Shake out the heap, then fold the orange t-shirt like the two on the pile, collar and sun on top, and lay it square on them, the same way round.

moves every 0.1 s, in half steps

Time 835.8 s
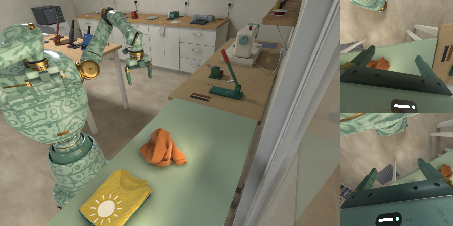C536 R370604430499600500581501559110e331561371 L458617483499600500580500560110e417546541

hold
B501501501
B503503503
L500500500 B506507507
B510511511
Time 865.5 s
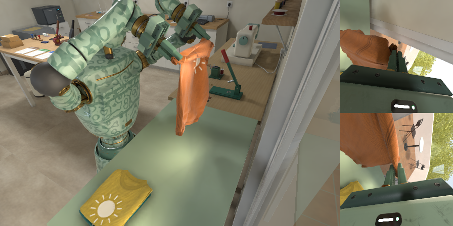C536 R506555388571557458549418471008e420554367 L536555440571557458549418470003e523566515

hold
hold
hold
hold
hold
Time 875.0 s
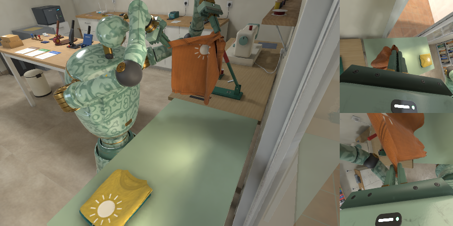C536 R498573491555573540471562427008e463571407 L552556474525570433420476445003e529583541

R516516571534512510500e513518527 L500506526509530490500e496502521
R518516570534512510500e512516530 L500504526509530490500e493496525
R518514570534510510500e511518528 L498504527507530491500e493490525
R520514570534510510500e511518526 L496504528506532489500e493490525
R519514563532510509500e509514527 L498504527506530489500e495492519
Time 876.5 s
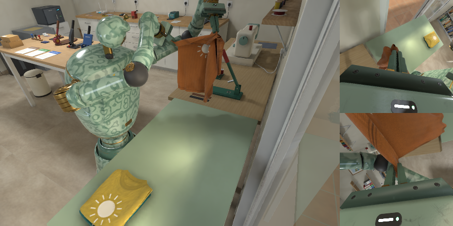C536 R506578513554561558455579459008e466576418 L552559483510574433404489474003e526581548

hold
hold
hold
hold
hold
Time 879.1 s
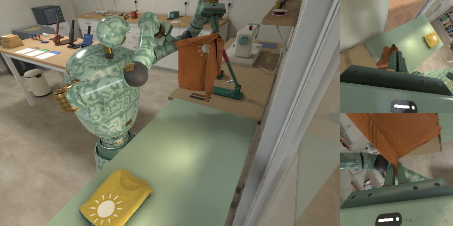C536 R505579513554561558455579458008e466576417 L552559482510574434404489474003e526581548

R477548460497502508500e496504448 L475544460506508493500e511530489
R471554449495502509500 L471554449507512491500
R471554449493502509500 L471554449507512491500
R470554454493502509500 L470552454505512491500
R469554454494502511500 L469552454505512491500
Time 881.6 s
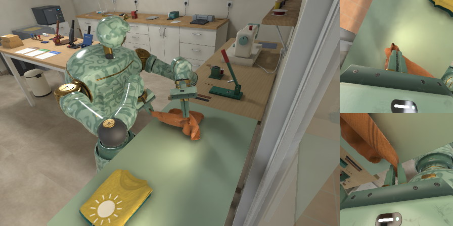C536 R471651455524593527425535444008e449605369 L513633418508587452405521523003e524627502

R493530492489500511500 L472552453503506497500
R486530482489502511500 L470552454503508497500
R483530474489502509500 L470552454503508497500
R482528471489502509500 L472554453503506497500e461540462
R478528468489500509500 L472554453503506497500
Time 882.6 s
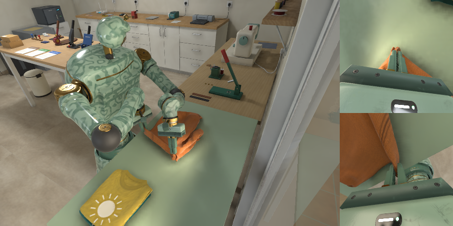C536 R461666439507599508419510442008e445607365 L498661394506590457410524536003e505642483

R470526452487500512500 L469546450503508497500
R470524454487502512500e480490482 L470542452503508497500
R480514472 L479526470
R492504490
hold
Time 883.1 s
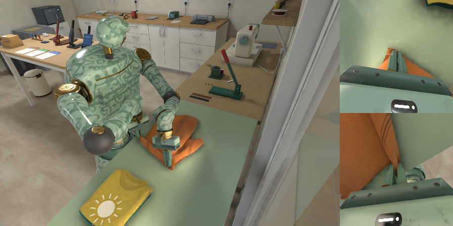C536 R455671430500600501419501442008e440606361 L492670385506591459412525541003e498642476

hold
hold
hold
L500498500500500500536
hold
hold
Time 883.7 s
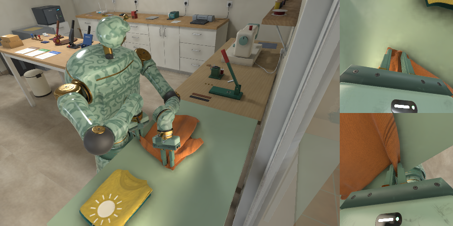C536 R455671430500600501419500442008e441606361 L492670385506591459412525541038e499642476

L500500500
hold
hold
L511464511506494504506
L524428523509486507511
L529418529512482508500e521456489
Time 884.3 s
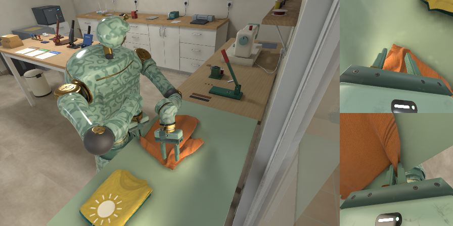C536 R455671431500600501419500442008e441606361 L496660388506593463409520536050e501638475

L532428530512478508500e520456492
L534436530509474507500
L536438531506470504500
L537442532503468503500
L539444532504466505500
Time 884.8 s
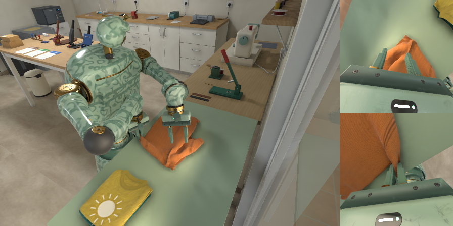C536 R455671431500600501419500442008e440606361 L505645395509595470402514515050e508627475

L539446532504466505500
L540448534504466505500
L540452535504466505500
L540454535504468505500
L540456535506468504500
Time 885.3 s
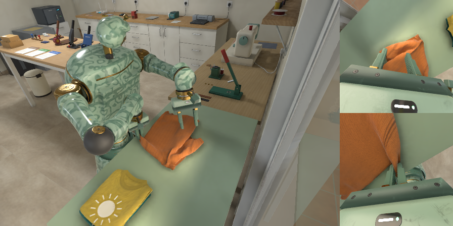C536 R455671431500600501419500442008e440606361 L517631405513597478402509480050e517613481

L540460535506466504500
L543464537503466503500
L544468538503468503500
L544472540504468505500
L544476540504468505500
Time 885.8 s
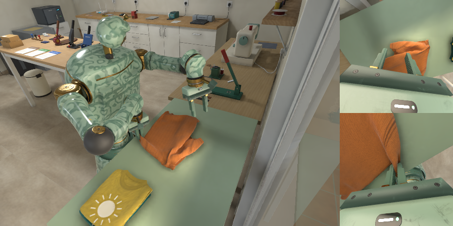C536 R455671431500600501419500442008e440606361 L529622415515598486413507451050e522600488

L547482541504468505500
L544488540503468503500
L528494525503480501500
hold
L500498500500500500500
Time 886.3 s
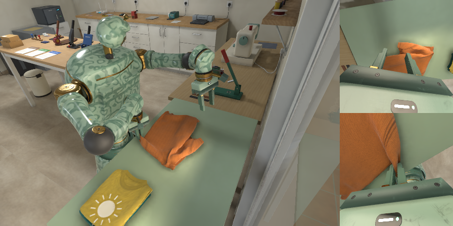C536 R455671430500600501419500442008e440606361 L537620422515598491423506436050e525595493

hold
R498500501498500501536
hold
R498500501500500500500
hold
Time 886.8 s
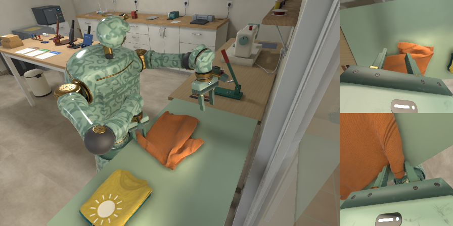C536 R455671431500600500419500442044e441606361 L537620422515598491423506436050e525595493

R500498500
hold
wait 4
R502502499
hold
R502502499
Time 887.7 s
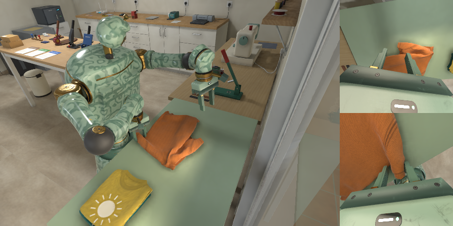C536 R456672430500600500419500442044e441606361 L537620421515598491423506436050e525595493

hold
hold
hold
R498484501 L496508500499486503500e499510498
R498470501 L492516497498472505497
R500466500 L491520495498468505500
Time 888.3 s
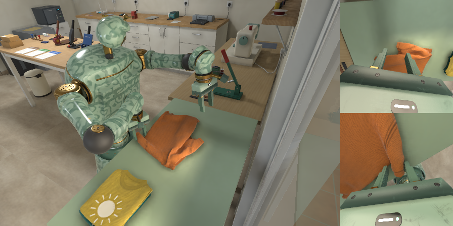C536 R456669430500600500419500442044e440604361 L537622421514599491430504429047e524596493

R500468500 L491520495498468505500
R499468498 L491522495497468503500
R499470498 L491522495497466503500
R499474498 L491520495496466506500
R499476498 L491520495496468506497
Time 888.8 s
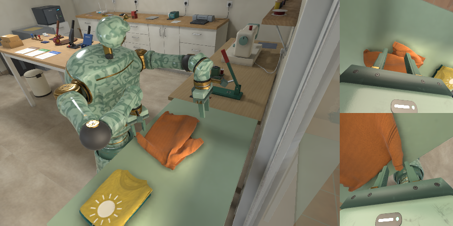C536 R456661430500600500419500442044e440599360 L534628420513599493455499411047e524597492

R501480497500498500500 L491520495498468505500
R501482497 L490520496500468504500
R502484495 L489520494500468504500
R504484494500498500500 L489520494500468504500
R506484493 L487520494500468504500
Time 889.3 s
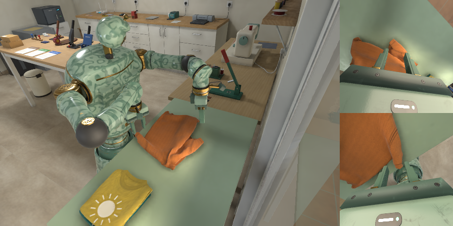C536 R457656428500600500419500441044e438596359 L532634418510599495485497401044e524598491

R508484493500498500500 L488520496500468504500
R509486490 L488520496500468504500
R510486487499498498497 L490520496500468504497
R512486487 L487520494500466506497
R512488487498498501500 L486520493502466506500
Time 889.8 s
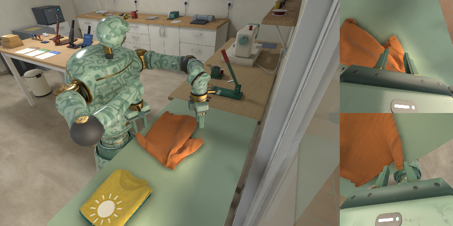C536 R459652425501600500421501439041e435593358 L529640417507600498516497401041e523598489

R514488486498498501500 L484520493502468504500
R515490483500498500500 L485522495500468504500
R517490482500498500500 L485522495500468504500
R517492482500498500500 L486520493500468504500
R516494481500498500500 L484520493500468504500
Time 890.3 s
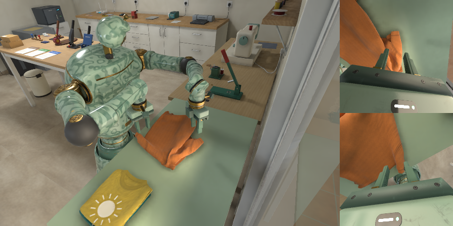C536 R464650421500600500422500438041e433591356 L525646415504600500545498411041e522599487

R518494480499498498500 L483520494500468504500
R520494479499498498500 L483520494500468504500
R518496482 L484520493500470504500
R511498489500498500500 L491512495500482504500
L497502499501494502500
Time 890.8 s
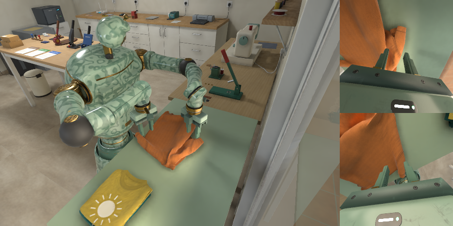C536 R468649416500600500423500436041e430590355 L522651413500600500567500426041e521601486

R500500500
hold
hold
hold
L500500500
L502502499
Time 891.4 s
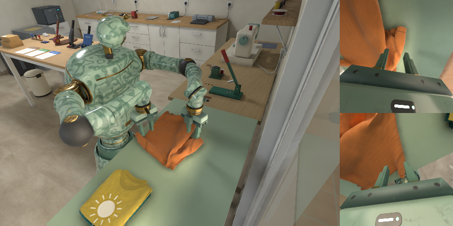C536 R468649416500600500423500436041e430590355 L522651413500600500567500426041e521600485

hold
hold
R498502501 L498500501
R493514503 L495510498
R489530505 L490522496
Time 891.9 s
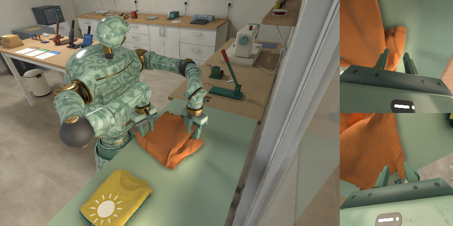C536 R467651416500600500423500436041e430591355 L522653412500600500567500426041e520601485

R487538505 L488530496
R490540506 L490532497
R491538506 L493532499
R493538503 L493532499
R494538502 L496534500
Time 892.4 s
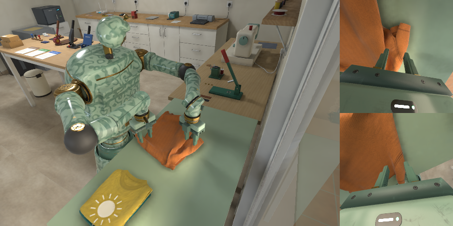C536 R465662417500600500423500436041e431598355 L519662412500600500567500426041e520607484

R496540502 L498536501
R500540500 L500538500
R500536500 L498536501
R498522501 L498522501500498500497
hold
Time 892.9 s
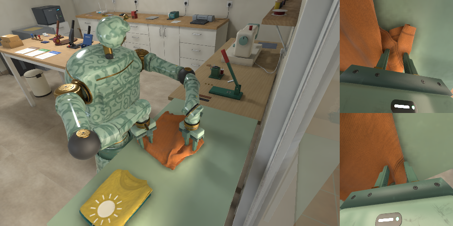C536 R465671417500600500423500436041e432603355 L519671412500600500568501426038e519612484

R498500501500500500497
R500498500500500500496
hold
R501498502500500500503
L500500500499500498503
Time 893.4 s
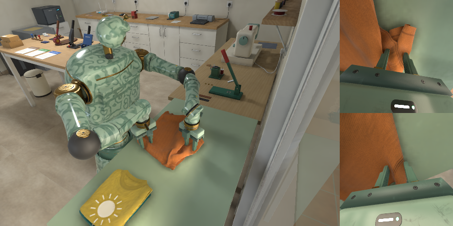C536 R465671417500600500423500436040e432603355 L519671412500600500568500426038e519612484

R498500501
hold
L499498503500500500497
L499500503
R500502500 L500504500
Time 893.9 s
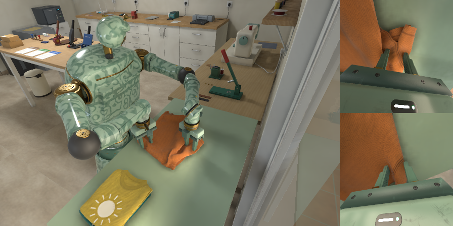C536 R465671417500600500423500436040e432604355 L519671412500600500568500426038e519612484

R500504500 L500506500
R498504501 L498504501
R499504503 L498504501
R501504502 L500504500500500500503
R500504500 L500504500500500500503
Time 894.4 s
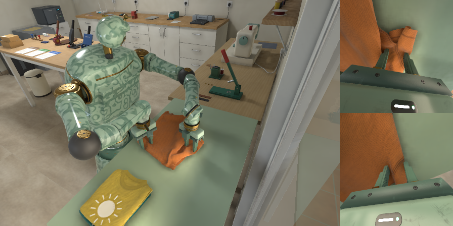C536 R465672417500600500423500436040e432604355 L519672412500600500568500426040e519613484

R500504500
R500504500 L498504501501500502497
hold
hold
R500504500498500501490 L498504501500502500490
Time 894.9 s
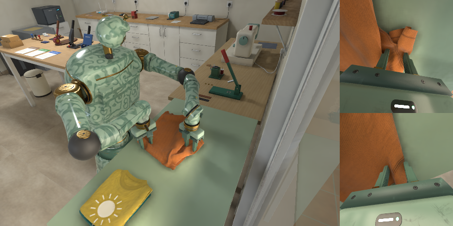C536 R465672417500600500423500436040e432604355 L519672412500600500568500426028e519613484

L498504501500502500490
L500504500500500500503
R497504499500500500500 L500506500
R497504499500500500490 L498504501500500500490
R500504500500500500490
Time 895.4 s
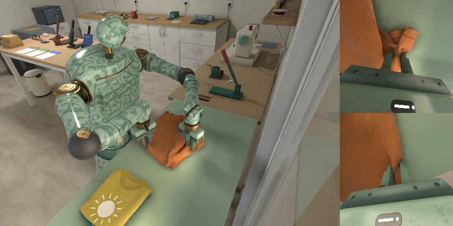C536 R465672417501600500423501436020e432604355 L519672412500600500567500426022e519613484

L500506500
hold
R499504498499500503490 L500504500501500502490
R499504498499500503490 L500504500501500502490
R497504499500500500491 L498506501500500500494
R497504499500500500495 L498506501500500500494
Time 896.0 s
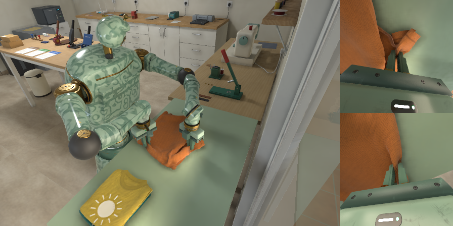C536 R465672417501600500423500436010e432604355 L519672412500600500568500426008e519613484

R498504501500500500495 L498504501
hold
hold
hold
hold
L498506501
hold
hold
hold
L498504501
hold
hold
hold
L498506501
hold
hold
hold
L498504501
hold
hold
L498506501
hold
hold
hold
L498504501
hold
hold
L498506501
hold
hold
hold
hold
hold
L498504501
hold
hold
L498506501
hold
hold
hold
hold
L498504501
hold
hold
L498506501
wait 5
R500480500499502503500 L503480501498506496500
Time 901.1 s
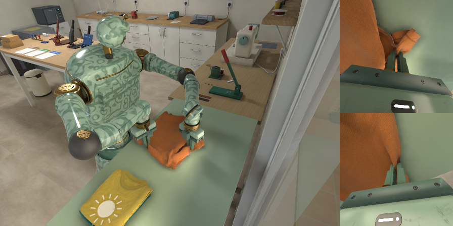C536 R465672417501600500423501436006e432604355 L519672412500600500568500426008e519613484

R501456502 L506456504497514493500
R504444509504500500500 L513442506495520489500
R507444517507498497500 L517444504497524486500
R512448523509498494500 L525446503497526486500
R516450530509498494500 L530450505497526486500
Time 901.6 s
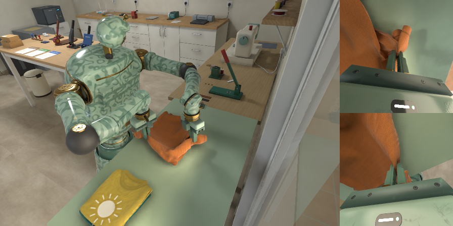C536 R467659420502600504423504436006e432598355 L523659412510599496552491415007e522606487

R519450537509498496500 L535450505497526486500
R520452539511498495500 L536450505497526486500
R520454539510498494500 L535452505497526486500
R522454539509498494500 L532454509497524486500
R522452539509498494500 L528452510497522486500
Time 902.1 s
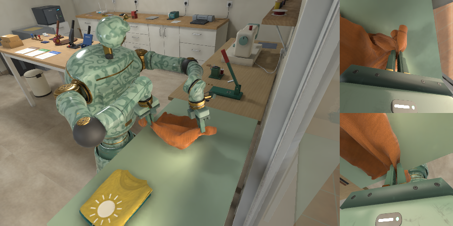C536 R473646430507599512425513435006e438594359 L533646414520597489529484406007e524601492

R519452537510498492500 L523452510497520488500
R519452536510500492500 L522452511499518487500
R519454536509500490500 L520452511501518487500
R519454537511498489500 L520454513501516487500
R519452537511498489500 L520454513501516487500
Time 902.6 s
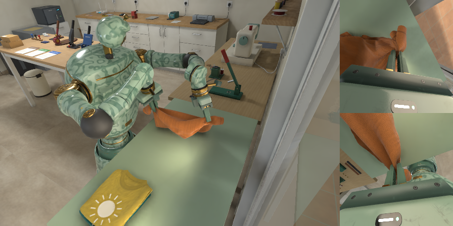C536 R479633440515597521427525436006e442590364 L539633417529594484510481402007e526596496

R519452536509500490500 L520454513501516487500
R518454538509500490500 L520452513499516487500
R518454540510498492500 L519452514499516487500
R520454539510498492500 L517454515501516487500
R519456537511498489500 L517454515501516487500
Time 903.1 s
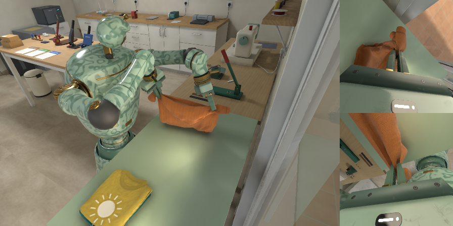C536 R485620450523593528430536438006e447586369 L544620420537591480492481402007e527591501

R518456540511498489500 L517456515499516487500
R518456540509500490500 L515456516499516487500
R518458538509500490500 L513458516501516487500
R510474524 L508474510501510491500
R502490510
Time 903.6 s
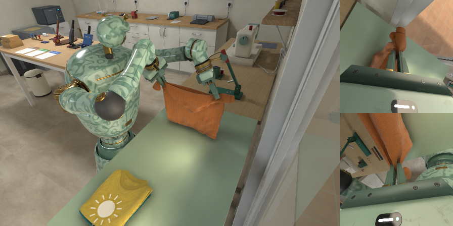C536 R490610459531589535434546441006e451582375 L548610424543587475478483404007e528588506

hold
hold
hold
hold
hold
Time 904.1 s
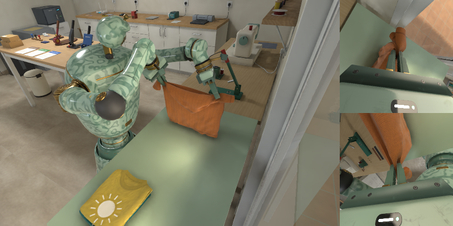C536 R490610459531588535434547441006e451582375 L548610424543587475477483404007e528588506

hold
hold
hold
hold
hold
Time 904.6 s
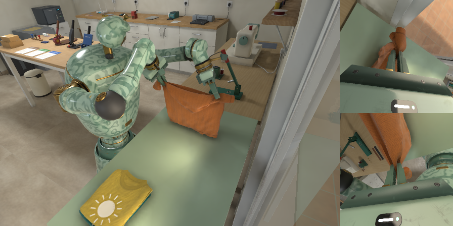C536 R490610459531588535434547441006e451582375 L548610424543587475477483404007e528588506

hold
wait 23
R504474516505498496500 L506474515495500498500
R514450529508498493500 L514448529491500495500
R518440538510498492500 L518440538489500494500
R518442540510498492500 L520442539488500492500
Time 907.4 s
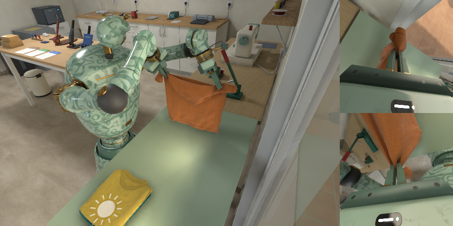C536 R494600465535585540437553443006e453579379 L551600430546584470477478405007e529585511

R521446541509498490500 L522446539488500492500
R522448543509498490500 L523448540489502494500
R523452545509498490500 L522452543489500494500
R523454545509500490500 L524454542489500494500
R523458545511500489500 L524458544489500494500
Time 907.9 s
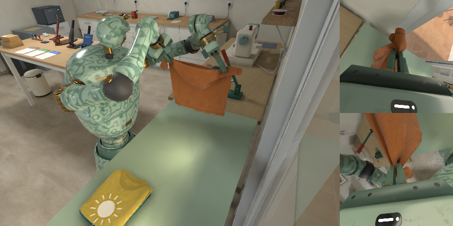C536 R500588475541579546442561446006e457573388 L557588440550578462475471408007e530583523

R523462547511498489500 L527462545489500494500
R527466550511498489500 L528466547489500494500
R527468551511500489500 L528470547491500493500
R527470551511502489500 L528472549491502493500
R528472553512502487500 L529472551493502494500
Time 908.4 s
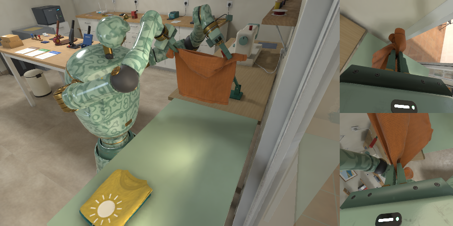C536 R508578490550569553449572453006e460571398 L565578454554571454472464411007e530585534

R529474555512502487500 L533476554493500494500
R530476557512502487500 L533478556493500494500
R531480561512500487500 L534482557493502494500
R530484557510500487500 L533484554493502494500
R519490536 L522492534
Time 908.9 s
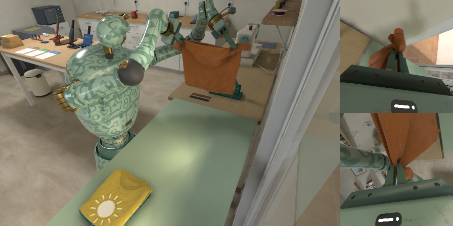C536 R517573504557559557457581460006e464572411 L574573469556566450469461413007e529588545

R505496513503500497500
R497498499
hold
R496498502 L499498498
R490462487 L491462484
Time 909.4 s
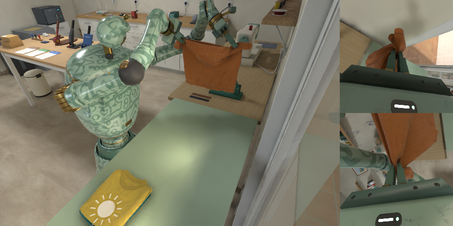C536 R517572505558558558457582461006e464572412 L574572469556566450469461413007e529588546

R478412466 L478412461
R475416465 L475416460
R484462483
R508530514 L512534513
R522588539 L528590536
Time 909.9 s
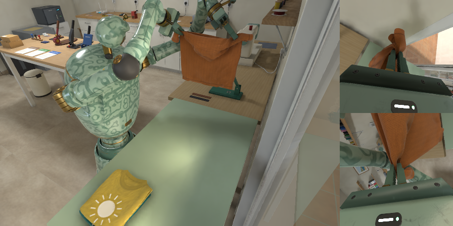C536 R515564501558558558457582461006e461566410 L572565466557566450469461413007e528580539

R519584536 L522584532
R505538517 L508538514
L496506500
hold
hold
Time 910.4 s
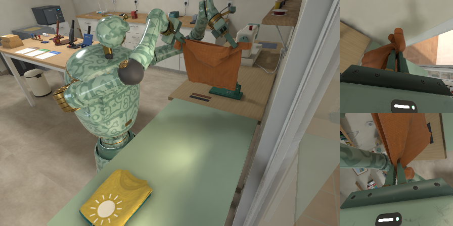C536 R517572505558557558457582461006e464571412 L574572469557566450469461413007e529588546

hold
hold
hold
hold
hold
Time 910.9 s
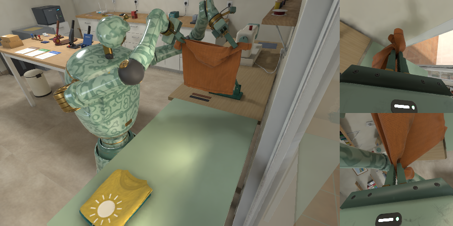C536 R517573505558558558457582461006e464571412 L574573469556566450469461413007e529588546

hold
R496500500
hold
hold
hold
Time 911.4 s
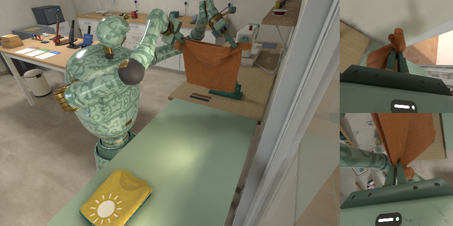C536 R517573505558558558457582461006e464571412 L574573469556566450469461413007e529588546

hold
hold
hold
hold
hold
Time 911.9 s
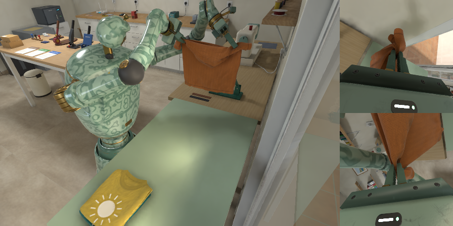C536 R517573505558558558457582461006e464571412 L574573469556566450469461413007e529588546

hold
hold
hold
hold
hold
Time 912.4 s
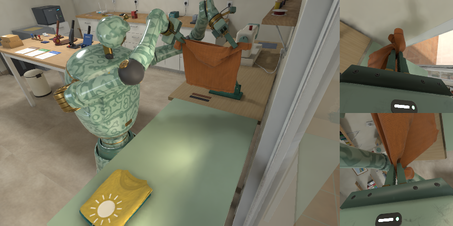C536 R517573505558558558457582461006e464571412 L574573469556566450469461413007e529588546

hold
hold
hold
hold
hold
